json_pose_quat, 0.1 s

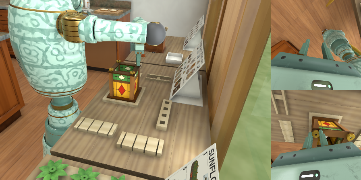R 419 -169 999, 0 0 -100, -50 -86 0, 23. L 301 406 1042, 2 0 -100, -16 -99 -1, 42. Base. Camera -228 -1060 1468, 50 70 -51, 82 -57 3
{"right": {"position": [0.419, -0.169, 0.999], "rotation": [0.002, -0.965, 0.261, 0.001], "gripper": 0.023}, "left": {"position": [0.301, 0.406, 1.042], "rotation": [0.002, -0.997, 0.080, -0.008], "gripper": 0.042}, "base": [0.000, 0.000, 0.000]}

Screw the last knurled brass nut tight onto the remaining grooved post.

{"right": {"position": [0.419, -0.170, 1.000], "rotation": [-0.002, -0.873, 0.487, -0.001], "gripper": 0.000}}
